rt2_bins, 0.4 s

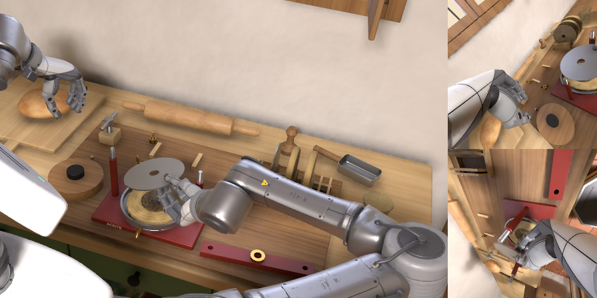R 537 -40 145, 51 86 3, 7 -1 -100, 0, tips 17 42 134, 27 57 135, 7 57 135, -11 56 130. L 589 236 224, 0 0 -100, -90 43 0, 30, tips 15 -28 134, 25 -74 135, 6 -74 135, -11 -74 131. Base. Camera -257 -379 929, 75 21 -62, 33 -94 7

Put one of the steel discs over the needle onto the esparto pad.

0 129 126 118 130 128 128 255 128 129 128 128 128 128 128 128 128 128 128 128 128 128 128 128 128 128 182 128 128 128 128 128 128 128 128 128 128 128 128 128 128 128
